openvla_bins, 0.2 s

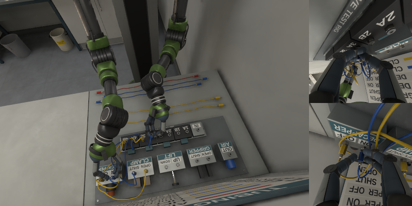R -168 277 562, 15 93 34, 87 -29 40, 14, tips 0 -16 145, 12 14 146, -12 16 146. L -3 142 648, -20 92 32, 75 36 -55, 0, tips 0 4 142, 12 4 142, -12 -12 146. Base. Camera 707, -5 -48 -87

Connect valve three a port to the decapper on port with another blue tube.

127 126 121 148 122 128 26 128 131 127 128 126 127 128 126 128 128 128 128 128 128 128 0 128 128 128 128 128 128 128 128 128 128 128 128
